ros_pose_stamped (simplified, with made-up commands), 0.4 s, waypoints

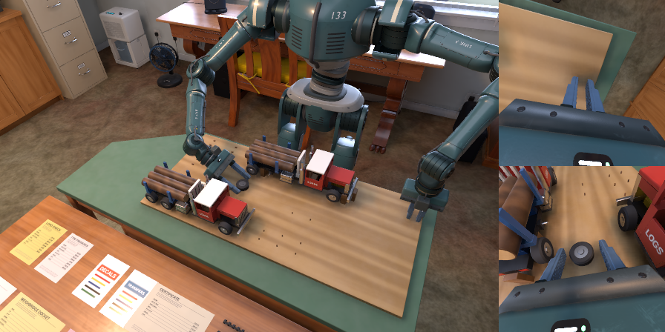R 490 -98 31, -1 85 -53, 100 2 0, 63. L 373 434 24, 0 0 -100, -1 100 0, 16. Base. Camera 1116 342 845, -61 -39 -69, -49 87 -6
right_pose: {position: {x: 0.4903, y: -0.0978, z: 0.0309}, orientation: {x: -0.612, y: -0.624, z: -0.341, w: 0.345}}
right_gripper: {position: 0.0625}
left_pose: {position: {x: 0.3728, y: 0.4335, z: 0.0240}, orientation: {x: -0.005, y: 1.000, z: 0.000, w: 0.000}}
left_gripper: {position: 0.0158}
base: {forward: 0.0000, left: 0.0000, turn_left: 0.000}

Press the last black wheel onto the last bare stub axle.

right_pose: {position: {x: 0.4919, y: -0.0968, z: 0.0302}, orientation: {x: -0.612, y: -0.624, z: -0.342, w: 0.345}}
right_gripper: {position: 0.0315}
left_pose: {position: {x: 0.3731, y: 0.4333, z: 0.0110}, orientation: {x: -0.006, y: 1.000, z: 0.001, w: 0.000}}
left_gripper: {position: 0.0159}
base: {forward: 0.0001, left: 0.0000, turn_left: 0.000}
